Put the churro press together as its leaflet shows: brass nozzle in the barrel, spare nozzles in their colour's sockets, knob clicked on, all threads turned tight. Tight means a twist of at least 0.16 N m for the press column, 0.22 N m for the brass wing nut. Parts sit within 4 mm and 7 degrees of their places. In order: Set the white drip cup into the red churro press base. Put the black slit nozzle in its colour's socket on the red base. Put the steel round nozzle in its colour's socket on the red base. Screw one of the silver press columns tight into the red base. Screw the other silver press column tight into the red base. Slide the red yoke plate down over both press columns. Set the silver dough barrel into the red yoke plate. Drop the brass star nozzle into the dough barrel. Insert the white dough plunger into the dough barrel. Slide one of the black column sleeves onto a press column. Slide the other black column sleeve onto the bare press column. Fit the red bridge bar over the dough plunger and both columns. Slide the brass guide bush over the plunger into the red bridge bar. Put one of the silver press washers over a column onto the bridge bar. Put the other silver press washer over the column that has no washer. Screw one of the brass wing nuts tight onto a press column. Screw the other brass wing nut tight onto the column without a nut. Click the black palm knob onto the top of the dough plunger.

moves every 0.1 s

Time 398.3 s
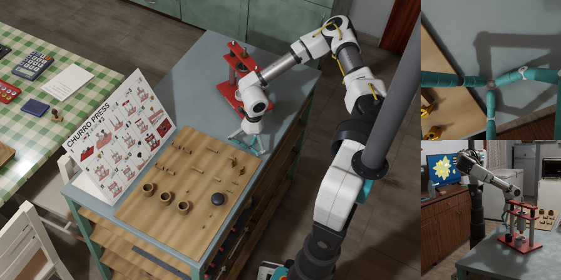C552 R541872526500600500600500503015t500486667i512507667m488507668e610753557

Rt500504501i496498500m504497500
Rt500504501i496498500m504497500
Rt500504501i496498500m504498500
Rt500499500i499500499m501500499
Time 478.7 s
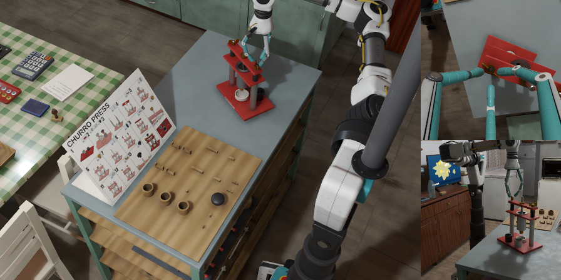C552 R547797575500600500463500593028t500479700i517510700m482510699e633736555

R501513498500504500500e503503500
R502509497500521500500e505500499
R503504495501543500500
R503501494501559501500
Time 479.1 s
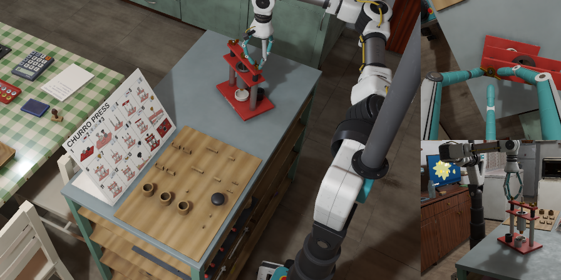C552 R548800574500600500488500599028t500479700i517510700m482510699e634736555

R503499493500568500500
R502499492500572501500
R500499492500574500500
R499499492500574500500e502498499
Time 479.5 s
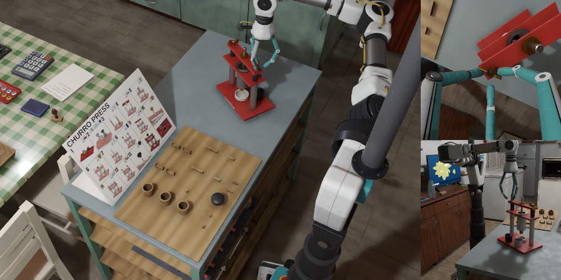C552 R548800572500600500563500578028t500480700i518510700m482510699e635737555

R498498492500574500500
R496498493500574500500
R496499494500574500500
R495499495500574500500
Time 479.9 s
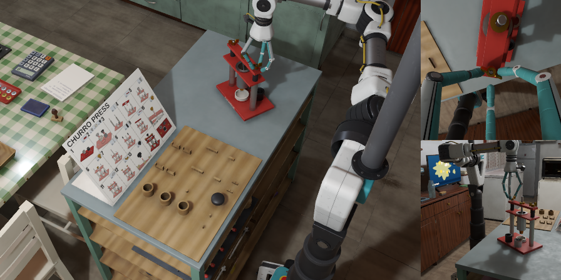C552 R547800570500600500600500507028t500480699i518510700m482510699e634736554

R494499497500574500500e495498501
R494499498500574500500e494497501
R494499499500574500500i499500500e496494500
R494499500500574500500
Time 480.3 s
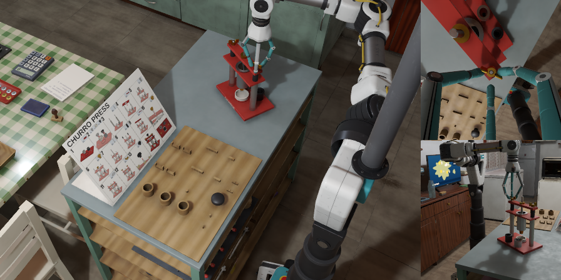C552 R545800570500600500573500431028t500480699i518510700m482510699e633735555

R495498501500574500500
R496498502500575500500
R497499503500575500500
R498499504500574500500
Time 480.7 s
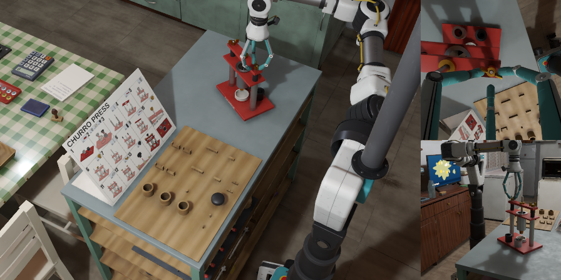C552 R543800572500600500498500400028t500480699i519510700m482510699e631734555

R499499504500574500500e498498500
R500499504500574500500t500499500i498500499e498498500
R501498504500574500500e501496499
R503498504500574500500
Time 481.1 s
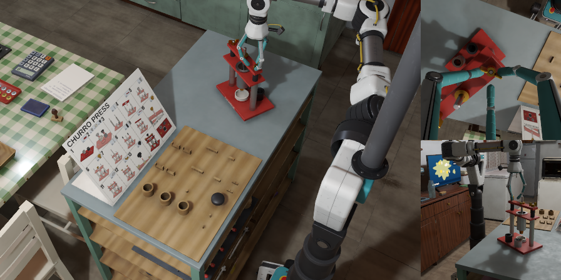C552 R543801574500600500425500434029t500479699i518510699m482510699e630733555

R504498504500574500500i498501500
R504498503500566500500
R502495500500527500500
R499491497500481500500
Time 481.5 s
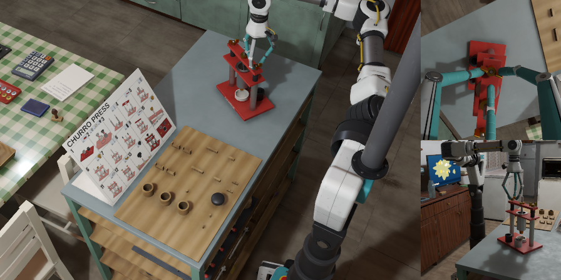C552 R544800575500600500401500486029t500479699i518511700m482510699e631733555

R497488494500445500500e498497500
R497488492500429500500e497496500
R498490492500424500500t500501500i500499500e498497500
R500492491500423500500i501499500e501501500
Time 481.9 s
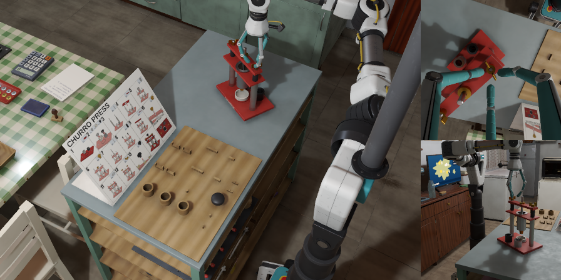C552 R543797573500600500438500422028t500480699i517510699m482510699e630732555

R501494492500422500500e503503500
R502496492500422500500e504504500
R504498493500422500500e505504500
R505499493500422500500e505505500
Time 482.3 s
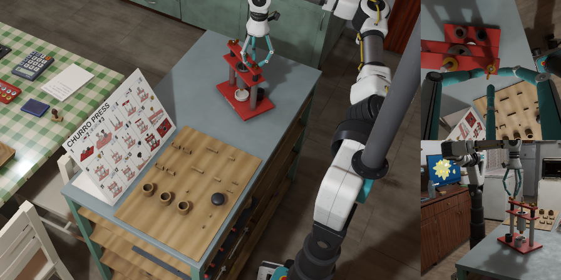C552 R544796571500600500520500402028t500480699i517510699m482510699e630733555

R506499494500422500500e506506500
R506499495500422501500e509504499
R506498497500422501500
R507498499500422501500
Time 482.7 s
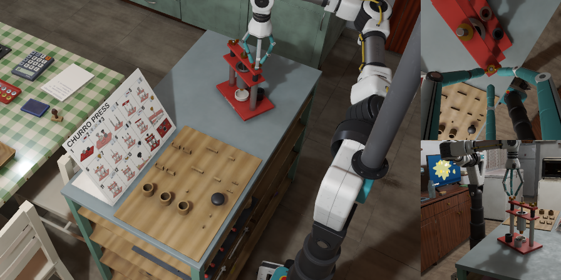C552 R546796570500600500588500452028t500480699i517510699m482510699e633734555

R507498500500422500500
R506499501500426500500
R504499500501446500500
R502498500501469500500
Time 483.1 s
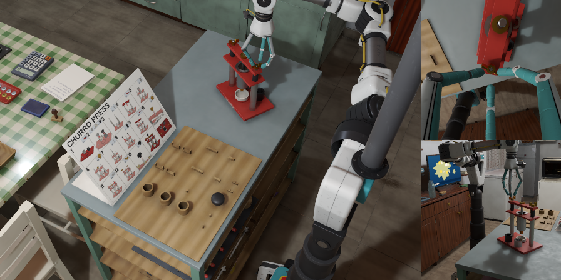C552 R547796571500600500597500525028t500480699i517510699m482510699e634735555

hold
hold
R501499498
hold
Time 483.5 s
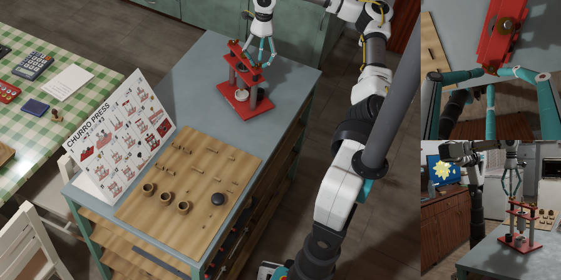C552 R547796571500600500595500531028t500480699i517510699m482510699e634735555

R501503498500495500500
R501509499500485500500
R501513499500487500500
R500511498500503500500e502503500
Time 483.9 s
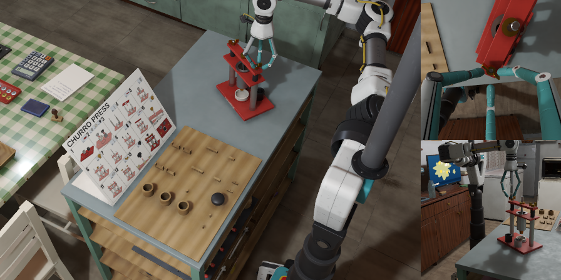C552 R548799571500600500591500541028t500480699i517510699m482510699e634736555

R499506497500528500500e500500500
R497502495500552500500e498497500
R495500495500567500500e498497500
R494499496500574500500e498497500
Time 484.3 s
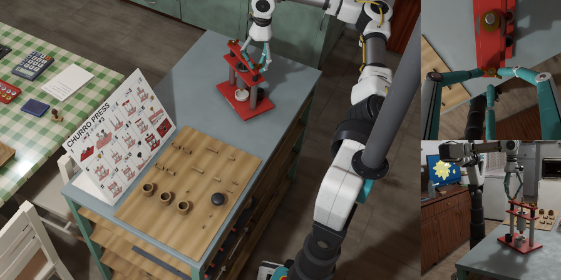C552 R547800570500600500599500488028t500480699i518510700m482510699e634736555

R494499498500576500500t500499500
R494499499500577500500
R494499500500577500500
R495499501500577500500e497497500
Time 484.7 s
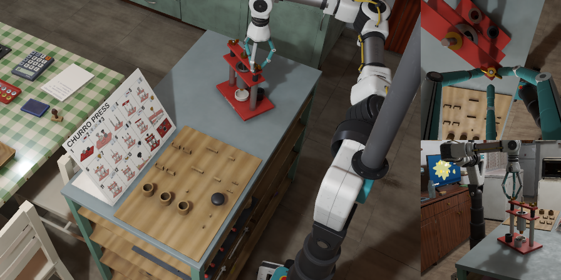C552 R544801570500600500556500417028t500480699i518510700m482510699e632735555

R496499503500577500500
R496499504500578500500i499501500
R498499504500578500500
R499499505500578500500t500498501i498501500
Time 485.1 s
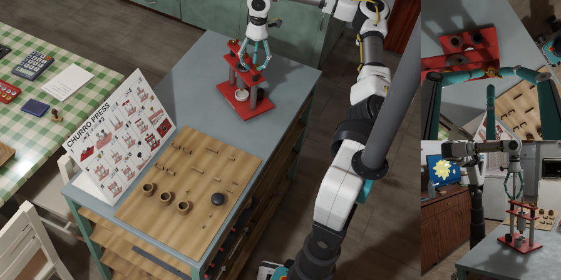C552 R543801572500600500473500404028t500480699i519510700m482510699e631734555

R501499505500577500500e499498500
R502499504500577500500
R503498504500577500500
R504498503500577500500
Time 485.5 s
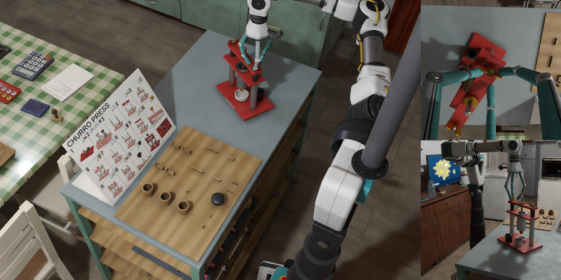C552 R544801574500600500409500458029t500478700i518510700m482510699e631733555

R503496502500552500500t500500499
R500493498500506500500t500501499i498500499
R498489495500462500500e497497500
R497487493500435500500e496496500
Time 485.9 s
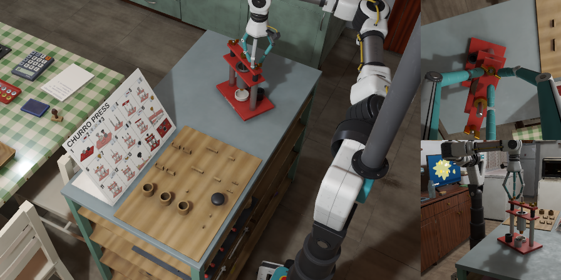C552 R544799574500600500407500464028t500479699i517511699m482510699e631733555

R497488492501425500500e497497500
R499491492501423500500i501500500e499499500
R500494492501422500500e501501500
R502496492500422500500e502502500
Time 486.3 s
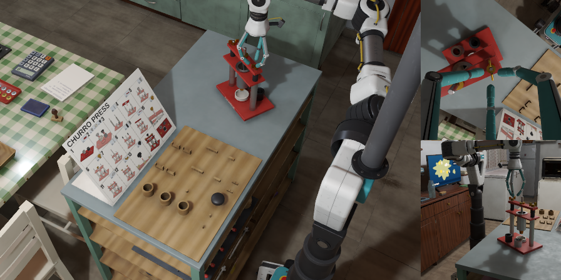C552 R543796572500600500467500406028t500479699i517511699m482510699e630732555

R503497492500422500500e503503500
R505498493500422500500e505504500
R506498494500422500500e506506500
R506499495500422500500e506506500
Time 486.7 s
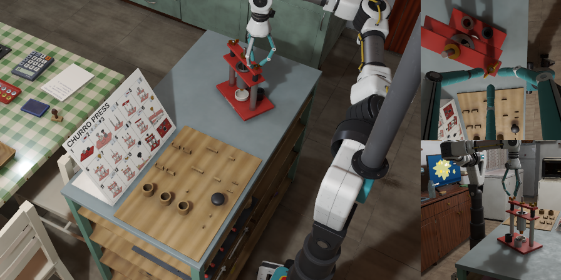C552 R544796571500600500551500414028t500479699i517511699m482510699e631733555

R506499496500422500500e506506500
R507499498500422500500e508503499
R507498499500422500500
R507498500500422500500
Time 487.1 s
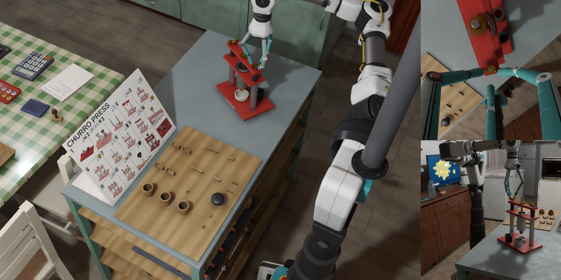C552 R546796570500600500599500483028t500479699i517511699m482510699e633734554

R505502501500432500500
R504510501500451500500
R502513500500478500500
R500511498500505500500
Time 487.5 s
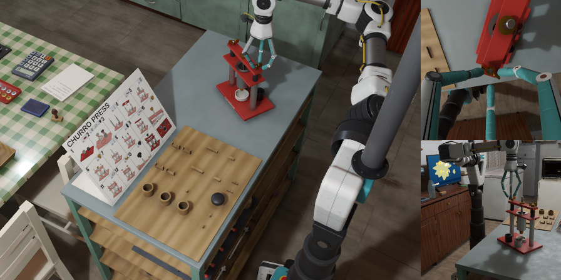C552 R548799571500600500594500533028t500479699i517511699m482510699e634736555

R498506496500531500500
R496502495501552501500e500500500
R495500495501565500500e498497500
R495500497500571500500m501500500e497496500
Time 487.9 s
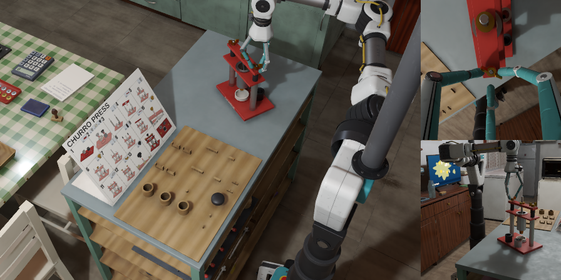C552 R546800570500600500598500479028t500480699i518511699m482510699e634736555

R494499498500574500500t500504499i494496498m506496498
R494500500500575500500m506497498
R495499501500575500500i495497499
R495499501500575500500m501500500
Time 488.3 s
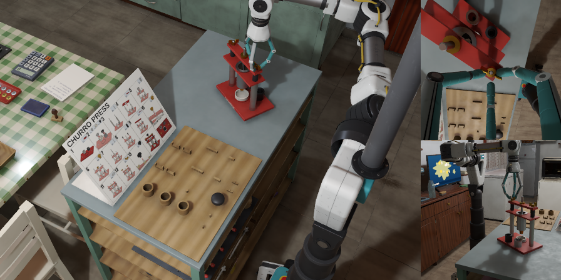C552 R544801571500600500550500413020t500483698i516509698m488507697e632735555

R496498502500575500500e496497500
R496499503500575500500t500502500i496498499e496496500
R498498504500575500500t500501500e497497500
R499499504500575500500i497499500m499500501e499499500
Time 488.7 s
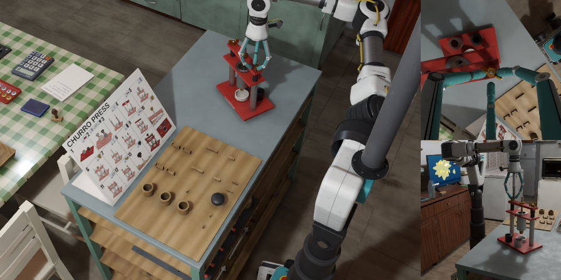C552 R543801572500600500469500405020t500484698i516508699m488507698e631734555

R500499505500575500500t500499500i498500500e500499500
R501499505500575500500m498501501
R503499504500575500500t500499501i498500500
R504499503500575500500
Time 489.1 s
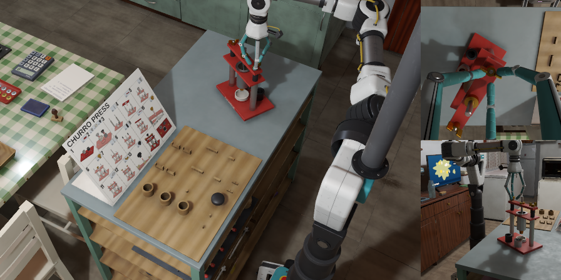C552 R544801574500600500409500459023t500482699i517508699m486508699e630733555

R503497502500550500500i498501500m499501500
R501493499500504500500t500499500
R498490496501461500500e497498500
R497488493501435500500i498501499e499495499
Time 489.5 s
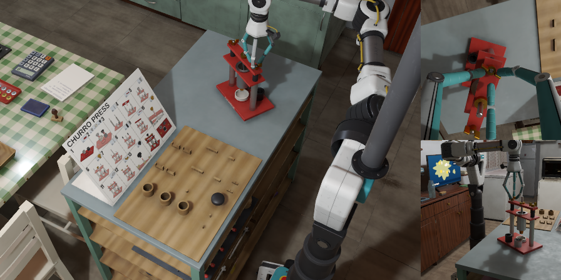C552 R544799574500600500407500464024t500482699i516509699m485509699e631734555

R497488492501425500500t500498500i501501500m497501501
R499490491500423500500
R501493492500422500500
R502496492500422500500
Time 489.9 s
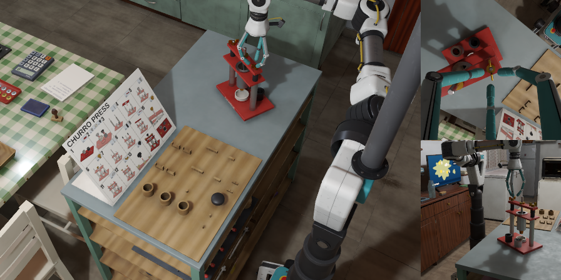C552 R543796572500600500467500406028t500480699i517510699m482510700e630733555

R503497492500422500500e503502500
R504498493500422500500e504503500
R505498494500422500500e507501499
R506499495500422500500
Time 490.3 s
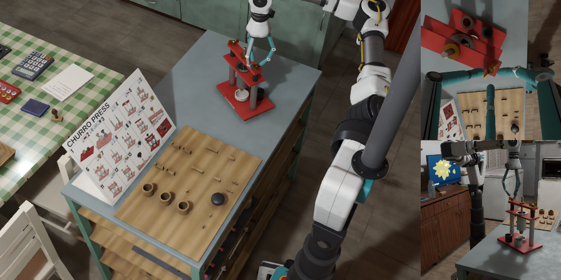C552 R544796571500600500551500414028t500480699i517510699m482510700e631733555

R507499496500422500500
R507499497500422500500
R507499499500422500500
R507498501500422501500e508503499
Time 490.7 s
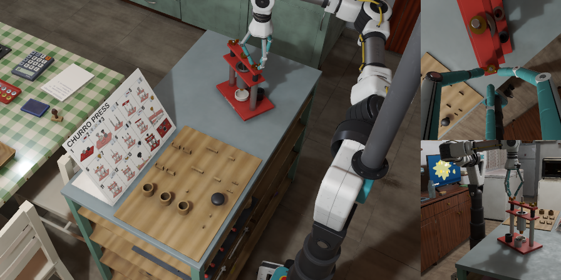C552 R546796570500600500599500483028t500480699i517510699m482510700e633735555

R505498501500435501500e507502499
R503498500500458500500
R502499499501480500500
hold
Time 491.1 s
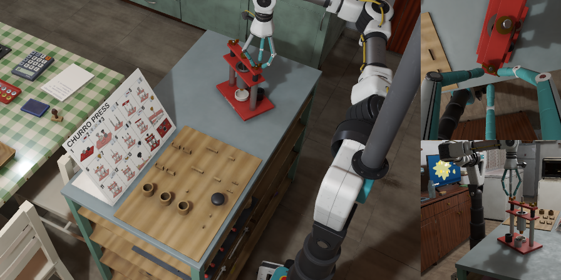C552 R547796571500600500595500530028t500480699i517510699m482510700e634735554

hold
hold
R501505499500490500500
R501512499500483500500
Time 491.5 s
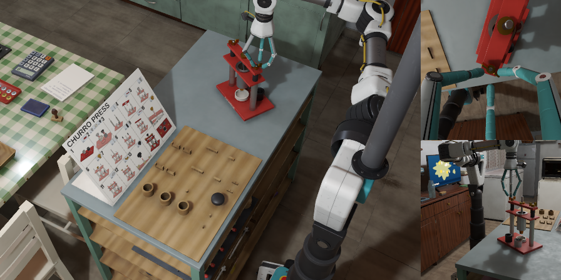C552 R548797571500600500594500535028t500480699i517510699m482510700e634735554

R501513498500493500500
R499509497500515500500
R497504496500541500500
R496501495500560500500
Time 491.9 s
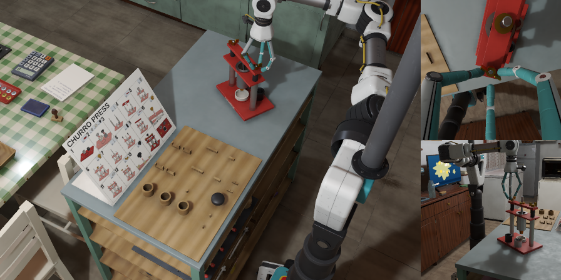C552 R547801571500600500598500517028t500480699i517510699m482510700e634736555

R495499496500571500500e498497500
R494499497500575500500
R494499498500577500500
R494499499500577500500
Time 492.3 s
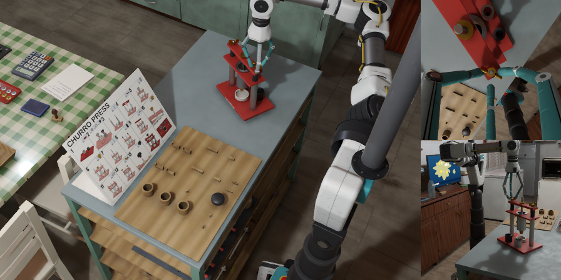C552 R545801570500600500579500439028t500480699i518510700m482510700e633735555

R494499501500577500500
R495499502500577500500t500499501i499500500e497497500
R496499503500578500500e496496500
R497499504500578500500i498500500e497496500
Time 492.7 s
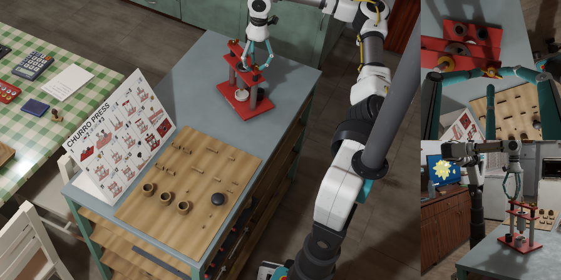C552 R543801571500600500505500400029t500479700i519510700m482510700e631734555

R499499504500578500500e498498500
R500499505500577500500
R501499504500577500500
R502498504500577500500t500501499i497500499
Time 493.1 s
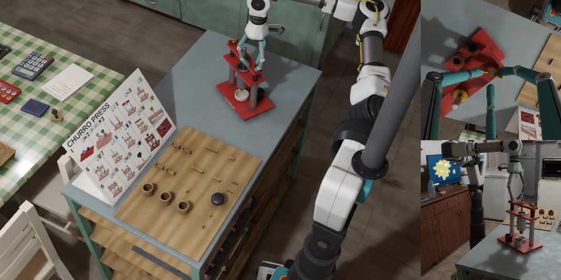C552 R543801574500600500427500431029t500479700i519510700m482510700e630734555

R504499504500577500500
R504498503500570500500e504498499
R502495500500529500500e502496499
R499490497500483500500
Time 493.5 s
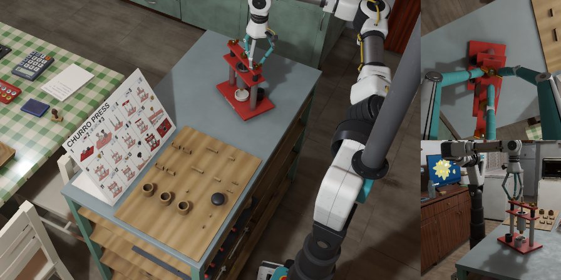C552 R544801575500600500401500485028t500479699i518510700m482510700e631733555

R497488494500445500500t500501500
R497488493500429500500
R498490492501424500500i501500500
R499492492501423500500t500499500
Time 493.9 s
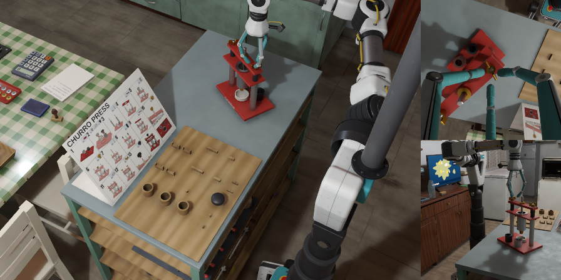C552 R543797573500600500438500422027t500480699i517510699m482510700e630733555

R501494491501422500500e502501500
R503496492500422500500e503502500
R504498492500422500500e506500499
R505498493500422500500
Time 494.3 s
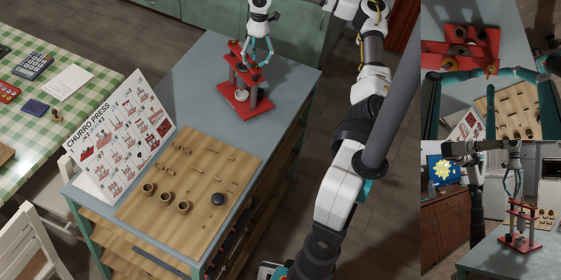C552 R544797571500600500520500402028t500479699i517510699m482510700e631733555

R505498494500422500500
R506499496500422500500
R507499497500422500500
R507499499500422500500
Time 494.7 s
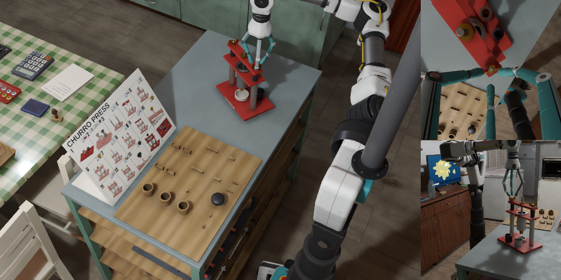C552 R546797570500600500588500452028t500479699i517510699m482510700e632734555

R507499500500422500500e508503499
R507500501500425500500
R505505501500441500500
R503512500500463500500
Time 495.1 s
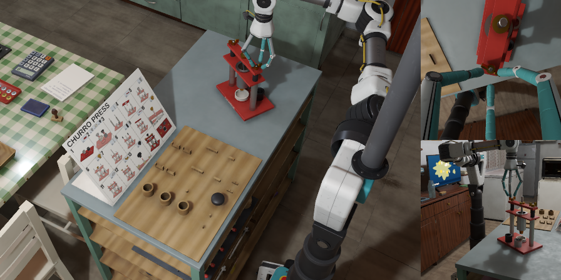C552 R547798571500600500596500527028t500479699i517510699m482510700e634735555

R501513498500492500500
R499509497500518500500
R497504496501542500500
R496501496501559500500e498498500
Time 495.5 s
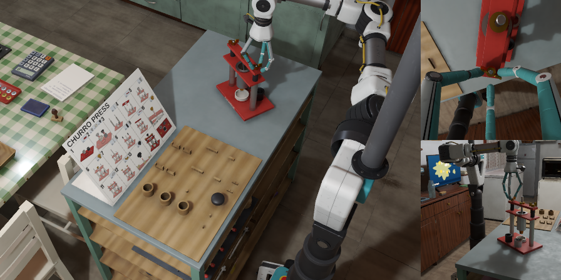C552 R547801571500600500600500508028t500479699i518510699m482510700e634737555

R495500496500569500500e498497500
R494499497500573500500e497496500
R494499499500575500500e495499501
R494499500500575500500e494499501
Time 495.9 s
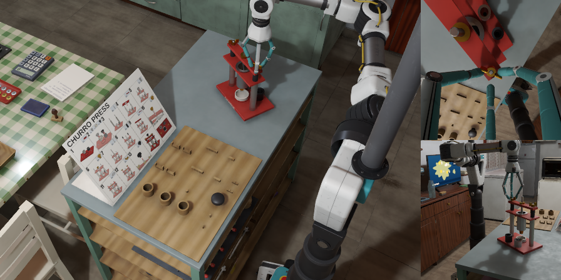C552 R545801570500600500574500433028t500479699i518510699m482510700e633735555

R495499501500575500500i500500501e497497500
R495499502500575500500t500500501
R496499503500575500500
R498499504500575500500i498499500
